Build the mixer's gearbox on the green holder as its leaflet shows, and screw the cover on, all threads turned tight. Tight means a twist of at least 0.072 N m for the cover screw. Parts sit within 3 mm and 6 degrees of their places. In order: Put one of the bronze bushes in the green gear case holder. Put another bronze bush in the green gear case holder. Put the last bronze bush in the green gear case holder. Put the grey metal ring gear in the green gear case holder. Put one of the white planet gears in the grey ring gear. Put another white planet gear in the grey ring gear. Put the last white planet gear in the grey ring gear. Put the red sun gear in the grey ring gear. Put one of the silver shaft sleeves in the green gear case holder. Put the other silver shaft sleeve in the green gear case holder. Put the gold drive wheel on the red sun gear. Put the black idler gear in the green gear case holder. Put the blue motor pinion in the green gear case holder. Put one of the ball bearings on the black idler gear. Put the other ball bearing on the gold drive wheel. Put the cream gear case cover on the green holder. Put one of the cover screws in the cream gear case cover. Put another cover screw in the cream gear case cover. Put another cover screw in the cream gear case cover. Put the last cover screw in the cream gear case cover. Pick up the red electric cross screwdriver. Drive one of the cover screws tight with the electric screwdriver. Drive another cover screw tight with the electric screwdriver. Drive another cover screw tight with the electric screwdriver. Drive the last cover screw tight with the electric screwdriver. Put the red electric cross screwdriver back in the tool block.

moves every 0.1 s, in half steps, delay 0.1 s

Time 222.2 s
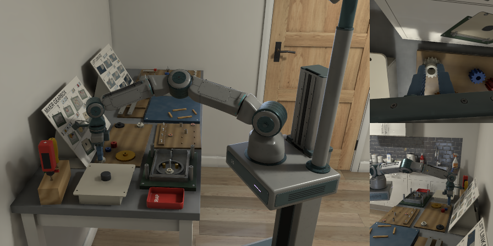C526 R412704587500600500488500599019e497626604

R518474494500500502500
R548466489500502504500
R580468481500502506500e555412547
R604470477498504506500e569398547
R614472473498504506500e574402539
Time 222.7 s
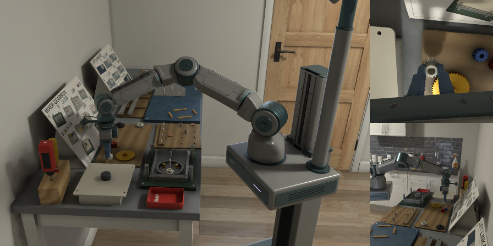C526 R426697584496600500489499599019e507609612

R616476473498504506500e576410529
R616476473500504506500
R616474471498504506500
R614474471498504506500
R614474473498504506500
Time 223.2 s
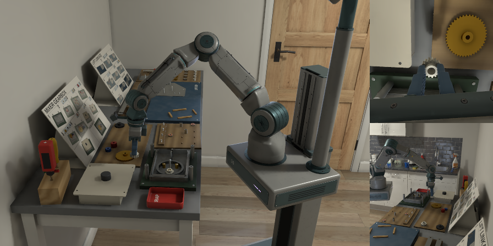C526 R455691577489599500493500600019e526587616

R612474473500504506500
R604476475500502506500
R594480477498502504500
R578486481498502504500
R566490485
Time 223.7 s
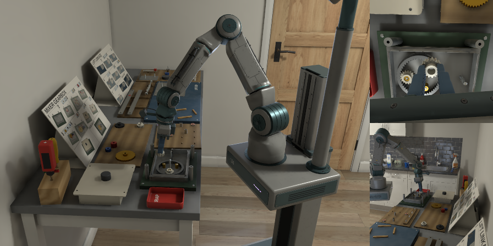C526 R480685571484599499495500600019e545571610

R564500485500502504500
R566510485500502504500
R552530487
R530544492498502500500
R512542496
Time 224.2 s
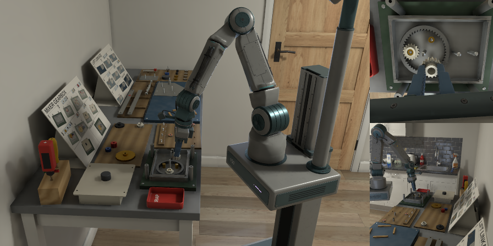C526 R494690568481598499497500600019e550565602

R506528500500500500500
R502514498
R500506500
hold
hold
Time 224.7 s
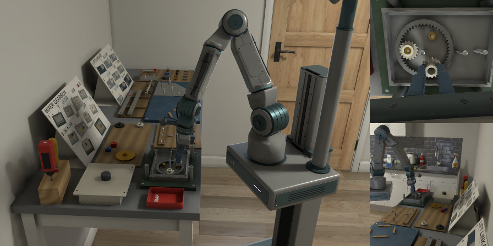C526 R494694568481598499497500600019e546566602

hold
R498502500
R498504500500500498500
R498506500
Re494500494
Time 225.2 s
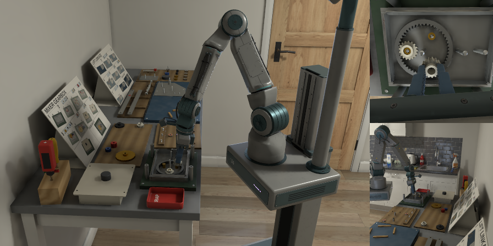C526 R494695568482598499497500600019e546567602

R498502500
R496500500
R496502500
R496502500
R498502500500500498500
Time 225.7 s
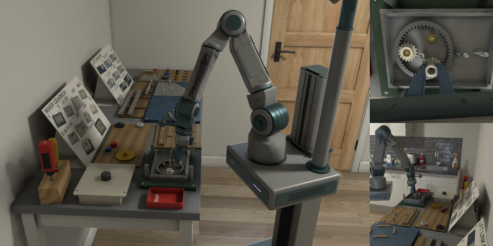C526 R493695568482598500497500600019e544567602

R496502500500500494500
R496504500500500488500
R498504500500500484500
R498504500500500488500
hold
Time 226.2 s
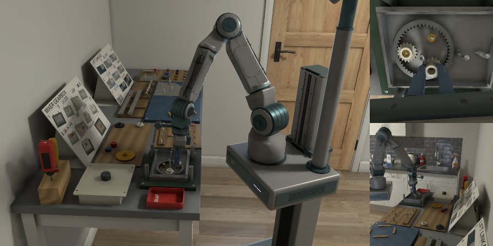C526 R493696568492600500497500600019e540571607

hold
hold
R498502500500500494500
R498506500500500486500
R498510500500500486500
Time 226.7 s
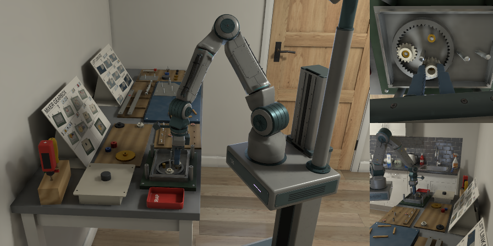C526 R493697568497600500497500600019e538574609

R500514500500500492500
R500514500
R500512500
hold
hold
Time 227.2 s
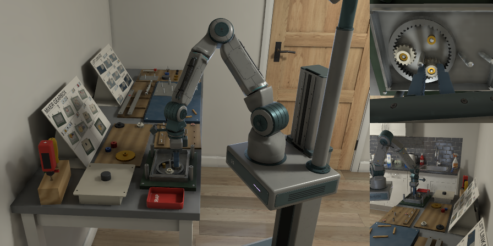C526 R493700568501600500497500600019e535576610

hold
R500500500500500500510
R500500500500500500507
hold
hold
R500492500
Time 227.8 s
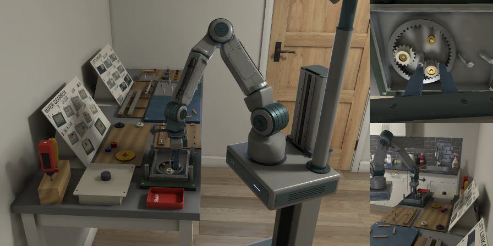C526 R493700568501600500497500600026e535576610

R500476500
R500460500500500500509
R500450502
R498454508
R494470516
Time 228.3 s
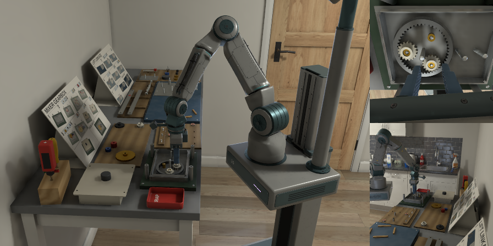C526 R493693568501600500497500600035e540573610

R484486536
R469496564
R461500584
R459500592
R459502592
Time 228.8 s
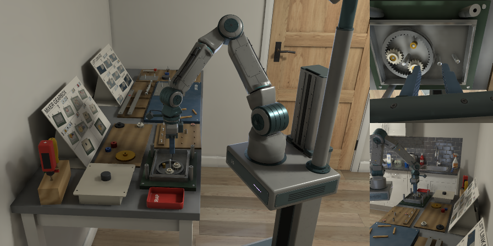C526 R487688580501600500497500600035e545575617

R457502592
R455504595
R453506603
R451506607
R449508609
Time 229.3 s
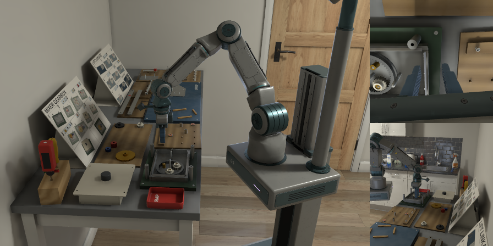C526 R475689607501600500497500600035e546585631

R449506607e488542534
R449506609e486542530
R449506609
R451508609
R449506607
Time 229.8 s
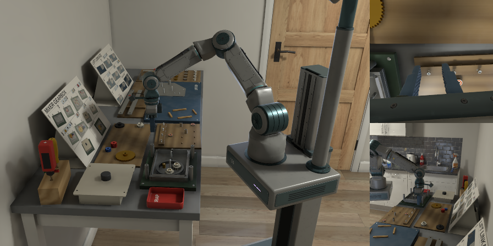C526 R463691635501600499497501600035e542598639

R449506607502500502500
R449506607
R451506605
R457508592
R465510574
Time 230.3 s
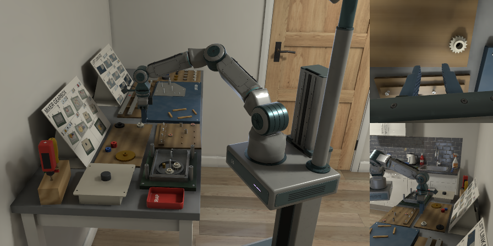C526 R451692659501600500497501600035e534611643

R475514550
R486516528
R492514510
hold
R500502500
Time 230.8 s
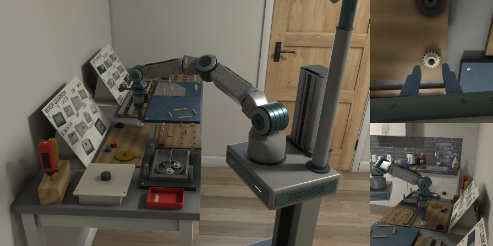C526 R446696671501600500497500600035e527621642

hold
hold
R498508500500498500500
R498518500
R498532500500496500500
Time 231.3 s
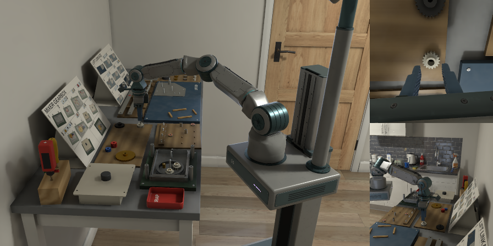C526 R446697671500600500496500600035e527623642

R500534500
R500530498
R500518500
R500508500
hold
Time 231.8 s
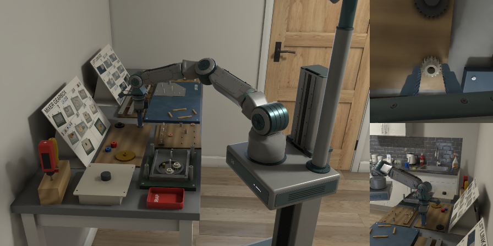C526 R446704671500600500495500600035e527626643

R500500500500500500465
hold
hold
hold
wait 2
R502488494
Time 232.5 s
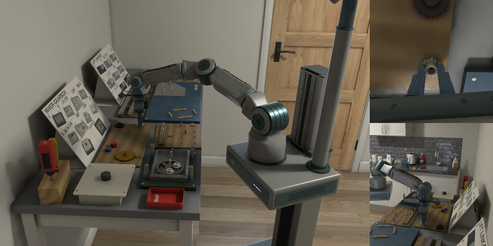C526 R446704671500600500495500600020e527626643

R506476484
R515468456500500502500
R525470428500502504500e540430500
R533470406500502506500
R537472398498502506500
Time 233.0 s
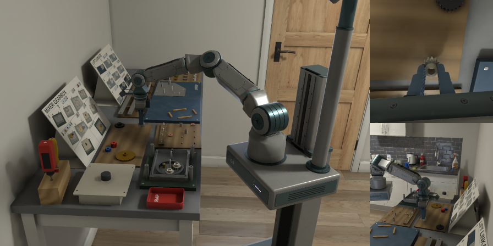C526 R450697658498600501496499600020e534612643

R537474396498502506500
R537476396498502504500
R537474394498502504500
R537474394498502504500
R535474394500502506500
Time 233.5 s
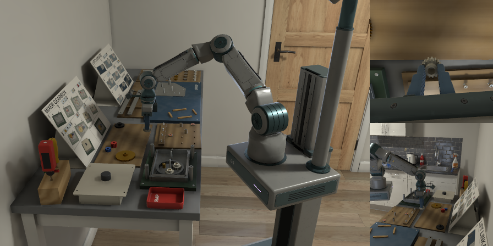C526 R459691632493600500498500600020e543596638

R535476396500502506500
R535476400e516444458
R533478408498500504500e512450458
R527482420498500504500
R523486432
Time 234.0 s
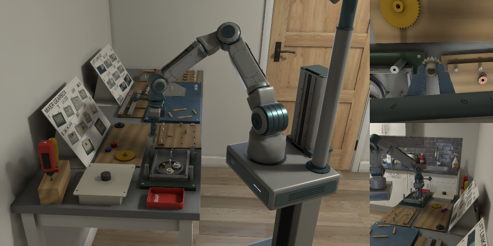C526 R468685608488599500499499600020e547582628

R521490444500502502500
R519494444500502504500
R525498426
R531500410498500504500
R535500398500502506500
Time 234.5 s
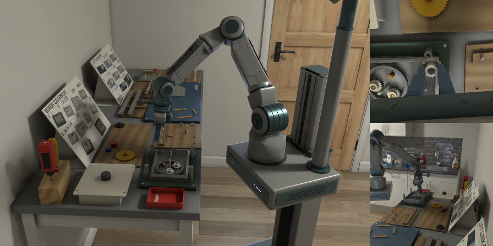C526 R474684590485599500500500600020e548575619

R537500398500502506500
R533506408500502504500
R527516426498500504500
R517534452498500502500
R508544476
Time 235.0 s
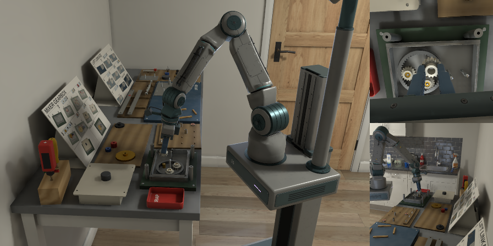C526 R481686570481598500501500600020e546569608

R502540490
R500526498
R502512500
hold
hold
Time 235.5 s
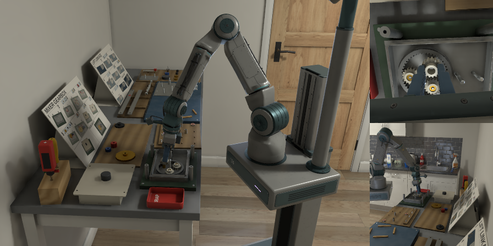C526 R481694568481598500501500600020e539571606

hold
R500504500
R500508500500500498500
R500510500
hold
R498502500
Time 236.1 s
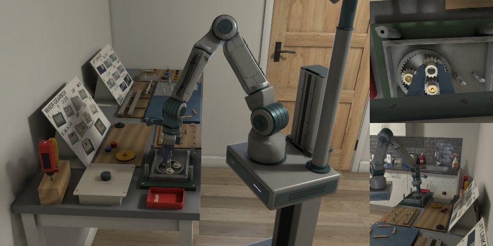C526 R481695569482598500501500600020e538572606

R496502500
R496502500
R496500500
R498500500500500498500
R498502500500500494500
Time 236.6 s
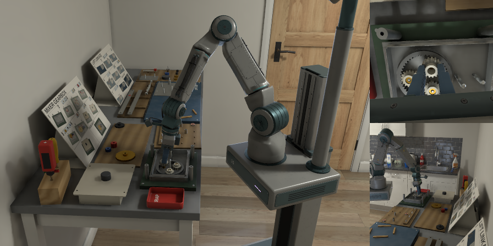C526 R480695569483599500501500600020e537573606

R498504500500500488500
R498504500500500484500
R500504500500500488500
R500502500500500494500
hold
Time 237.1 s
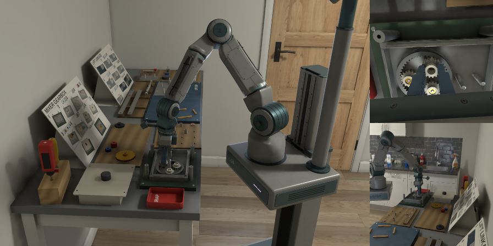C526 R480696569492600500501500600020e534577610

hold
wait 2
R500502500500500494500
R498506500500500490500
R498512500500500490500
R500514500500500494500
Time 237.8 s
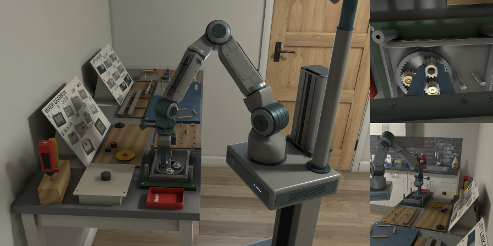C526 R480697569496600500501500600020e532579611

R500512500
R500510500
R500506500
hold
hold
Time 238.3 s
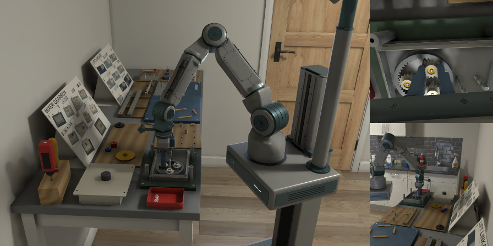C526 R480700569498600500501500600020e529581612

R500500500500500500510
R500500500500500500507
hold
hold
R500498500
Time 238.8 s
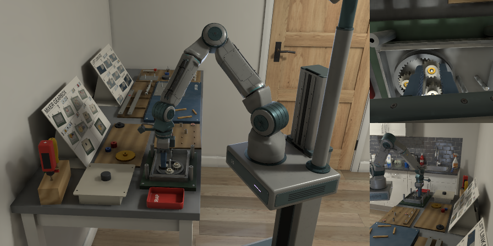C526 R480700569498600500501500600027e529581612

R500486500
R500472502
R494454508e528478498
R482444514500500500512
R460454534
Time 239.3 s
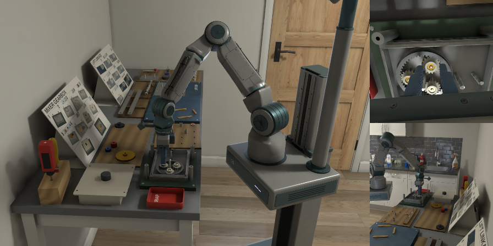C526 R479693570498600500501500600027e534578612

R439476551500500498500
R427492563
R427496561
R439498553
R445502547
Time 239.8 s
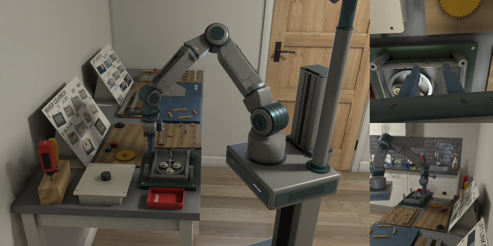C526 R465688581499600500501500600039e532584618

R443504549
R433506555500500500500
R425510565
R417512571
R415512573
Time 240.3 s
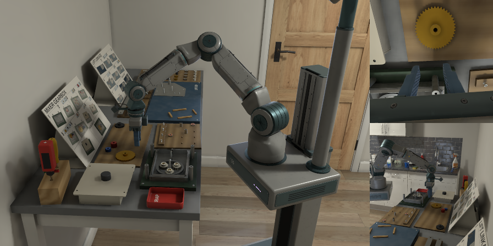C526 R450689595500600500501500600039e525594622

R415512571
R419512567
R425510563
R439512553
R454516539
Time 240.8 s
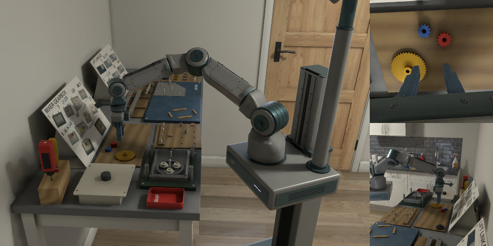C526 R429692613500600500501500600039e514610623

R472518522
R486516510
R496508502500500500500
hold
R500500500
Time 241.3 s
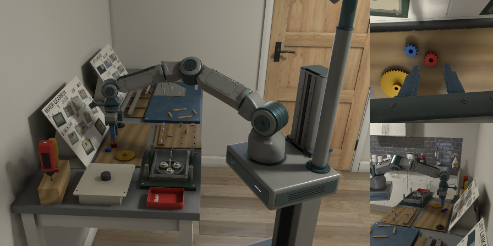C526 R423696618500600500501500600039e508618621

hold
hold
R500504500500496500500
R500508500500492500500
R500514500500486500500
R500516500500482500500
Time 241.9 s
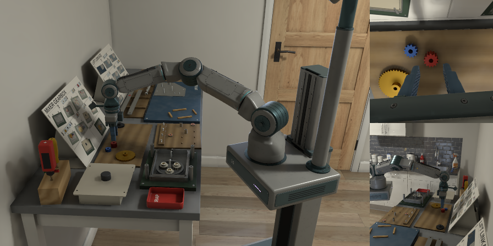C526 R422697619500600500497500600039e508619621

R502522502500484500500
R502526502500490500500
R502526500
R500520498
R498512498
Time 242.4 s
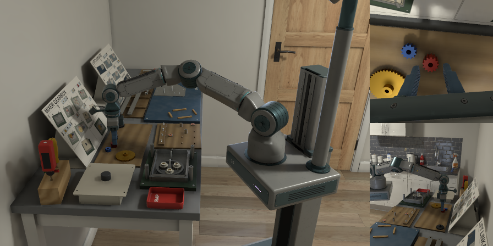C526 R423702619500600500488500599039e508622622

R500504500
hold
R500498500500500500461
hold
hold
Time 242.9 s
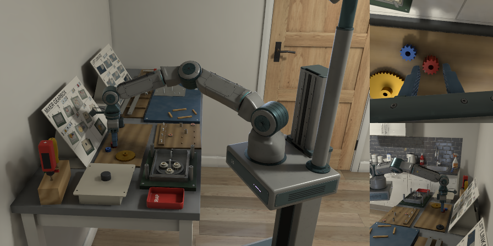C526 R423703619500600500488500599023e507623622

hold
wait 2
R506488496
R514476490502498500500e512468500
R536466472502494500500e530446508
R561468451500490500500e542432514
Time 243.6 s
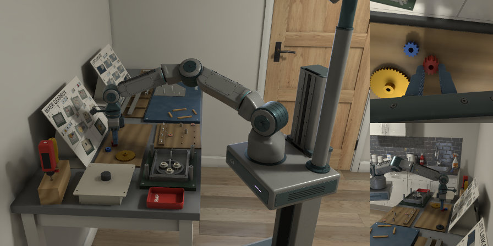C526 R426700616500600501486499599023e510617623

R579472437498488500500e552426517
R587472431498488500500
R589474429500488498500
R589474429500486498500
R587476429498486498500
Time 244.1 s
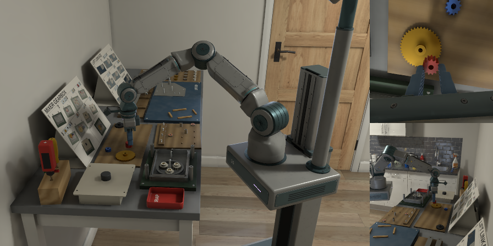C526 R447693599500600501475499597023e523599625

R587476429498486500500
R587474429500488500500
R589474427500488498500
R589474427498486498500
R587476429498486498500
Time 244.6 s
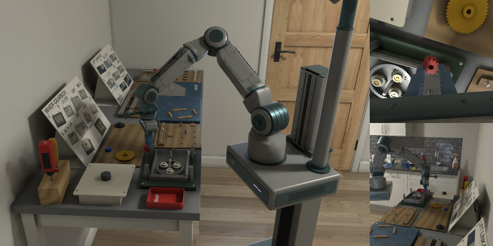C526 R469687581500600500464500593023e534585621

R583476433500488500500
R575478437500488500500
R563488449500490498500
R550500461498492498500
R530510476
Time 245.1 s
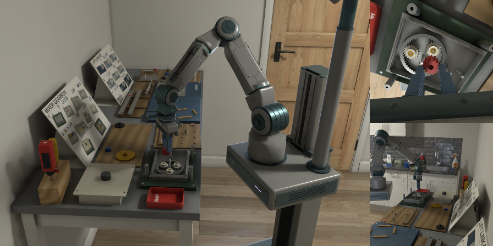C526 R486683567500600500456500590023e541576615

R512514488
R502510496
hold
hold
hold
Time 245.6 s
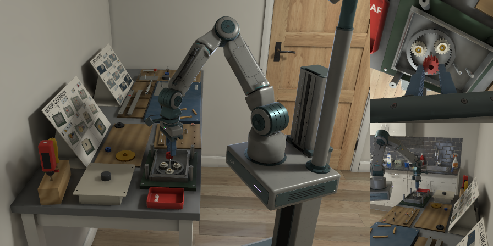C526 R488685565500600500455500589023e540576615

hold
R500506500
R500512500
R500518500
R500522500
R500532500
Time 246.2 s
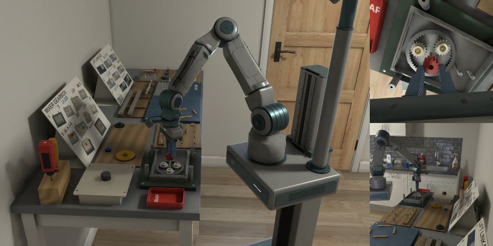C526 R488687565500600500455500589023e538577615

R500542500
R500546500
R500544500e472514492
R500534500
R500520500
